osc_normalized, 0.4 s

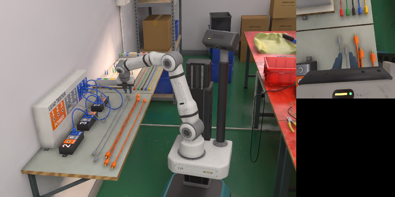R -178 -474 70, -42 -6 -91, -14 99 0, 21. Base. Camera 1663 315 897, -86 -31 -41, -31 95 -5

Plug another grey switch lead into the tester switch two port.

[-0.059, -0.008, -0.108, 0.000, 0.000, 0.000, 0.61, 0.000, 0.000, 0.000]
